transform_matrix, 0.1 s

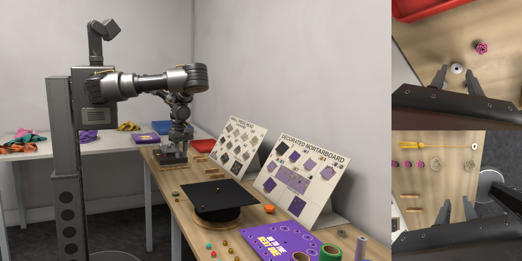R 417 -168 167, 0 0 -100, -95 -31 0, 29. L 524 480 35, 0 0 -100, -42 -91 0, 44. Base. Camera 131 -1496 611, 25 94 -23, 97 -26 1
right matrix: 0.313 -0.950 0.000 0.417 -0.950 -0.313 0.002 -0.168 -0.002 -0.001 -1.000 0.167; gripper: 0.029
left matrix: 0.908 -0.418 0.003 0.524 -0.418 -0.908 -0.001 0.480 0.003 0.000 -1.000 0.035; gripper: 0.044
base: 0.000 0.000 0.000

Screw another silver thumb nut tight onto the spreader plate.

right matrix: 0.313 -0.950 0.001 0.417 -0.950 -0.313 0.002 -0.168 -0.002 -0.001 -1.000 0.167
left matrix: 0.908 -0.419 0.003 0.524 -0.419 -0.908 -0.001 0.480 0.004 0.000 -1.000 0.026
